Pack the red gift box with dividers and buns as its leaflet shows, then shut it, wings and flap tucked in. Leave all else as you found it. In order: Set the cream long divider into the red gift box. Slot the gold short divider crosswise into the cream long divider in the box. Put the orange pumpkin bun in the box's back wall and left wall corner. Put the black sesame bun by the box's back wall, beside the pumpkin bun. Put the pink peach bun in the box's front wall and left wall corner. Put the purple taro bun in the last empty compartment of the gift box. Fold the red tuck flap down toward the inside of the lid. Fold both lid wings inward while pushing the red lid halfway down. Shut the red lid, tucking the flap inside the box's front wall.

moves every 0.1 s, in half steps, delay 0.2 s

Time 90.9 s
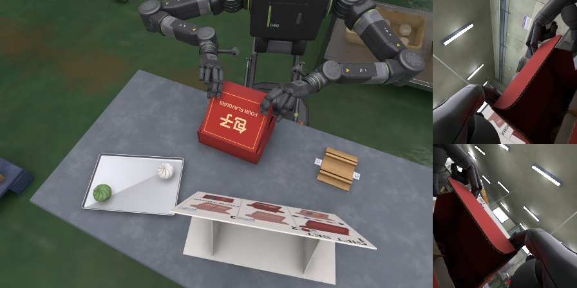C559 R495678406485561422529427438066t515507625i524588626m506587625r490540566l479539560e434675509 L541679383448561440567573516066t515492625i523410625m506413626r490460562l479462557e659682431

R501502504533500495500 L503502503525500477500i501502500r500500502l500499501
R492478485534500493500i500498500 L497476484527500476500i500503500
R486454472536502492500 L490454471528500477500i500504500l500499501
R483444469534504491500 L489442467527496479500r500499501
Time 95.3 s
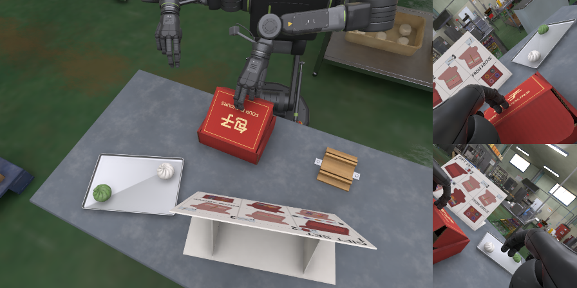C559 R466662430499590457498457410066t515506625i524587625m506587625r490540566l479539560e433663535 L520678400494599487544514589059t515489625i524414626m506414625r490460564l479461558e614628432

L501504501485500508500t500496499i500504500m500507500
L501508501478500512500t501494500
L503510500474500513500t501493500
L503510500471500513500t501493500i500502500m500505500
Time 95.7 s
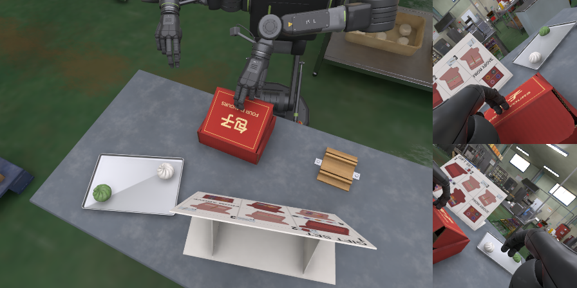C559 R466662430499591457498457410066t515506625i524587625m506587625r490540566l479539560e433663535 L520678399492598483543518588054t515487624i524417625m506417625r490459562l478460555e615628432

L501510499470500514500t500493500i500503500m500505500e499504499
L500510497472500514500t500494499i500504499m500505499l501501501e497506497
L500510500478500512500t500494499i500504500m500505499e495508497
R503496500 L503512503484500509500i500504500m500504499
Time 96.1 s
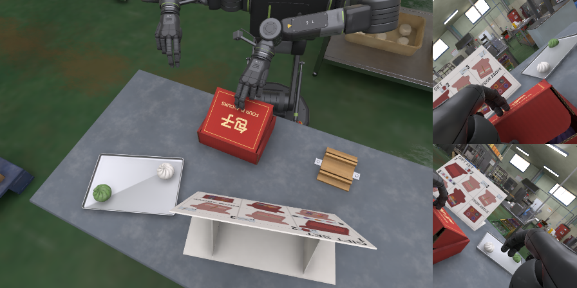C559 R466662430499590457498457410066t515506625i524587625m506587625r490540566l479539560e433663535 L520680399484592465541538583046t515482624i524420625m506422625r490459562l478460555e616628431

L504516504485500508500m500504500r500500499l500500499
L504516504487500506500t501495500m500504500
L505514506487500506500t501496500r500499498l500499498
L504514507488500505500t500497500i500501500m500502500r500499498
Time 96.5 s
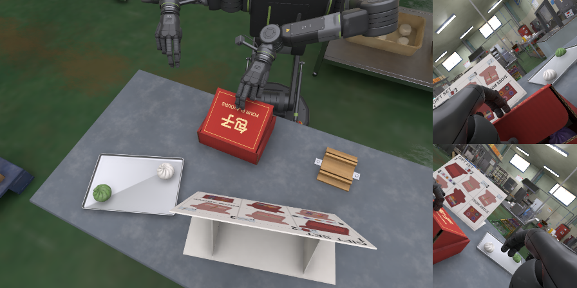C559 R466662430499590457498457410066t515506625i524587625m506587625r490540566l479539560e433663535 L520682399477586454538551577040t515479624i524424625m506425625r490459562l479460556e616630430

L503512506491500505500t500499500r500500499
L503510503493500504500i500499500r500501501l500500501
L503510503493500504500t501500500
L503510503493500504500t501500500m500501500r500500502l501501502
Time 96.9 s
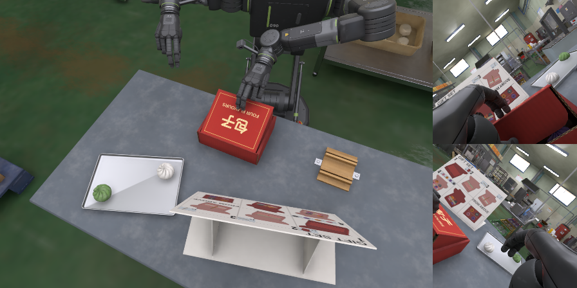C559 R466662430499590457498457410066t515506625i524587625m506587625r490540566l479539560e433663535 L520685399474581447536558573039t515479624i524424625m506425625r490458560l478459554e615633429

L503510503493500504500r500500502l501501502
L503506503494500503500r500500502
Lt500501500l500500502
Lr500500502
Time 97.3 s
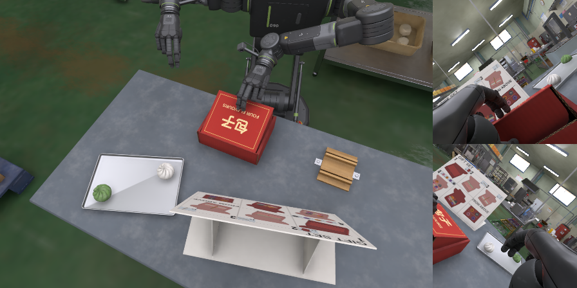C559 R466662430499590457498457410066t515506625i524587625m506587625r490540566l479539560e433663535 L520687400472578444534563570041t515480624i524423625m506425625r490459562l479460556e615635428

hold
Lt500499500
hold
L503502503501500499500t500499500m500501500e494496503
